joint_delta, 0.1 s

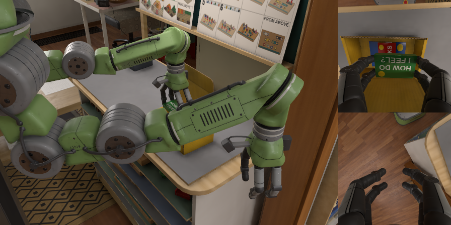R joints 24 7 81 27 65 -154 -30, 520 -399 186, 0 0 -100, 34 94 0, 35, tips 19 -26 147, 18 26 146, -18 25 146, -18 -26 146. L joints -15 -1 86 19 47 -130 -20, 540 76 113, 0 0 -100, -14 99 0, 84, tips 18 52 147, 18 -49 147, -18 -49 147, -18 51 146. Torso joints 671. Base. Camera 147 -760 718, 33 76 -56, 91 -41 -2

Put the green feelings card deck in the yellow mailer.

R500499502499501499501501i500500500m500500500r500500500 L474532438502471552494485t500488500i500525498m500525498r500472498 B500500500
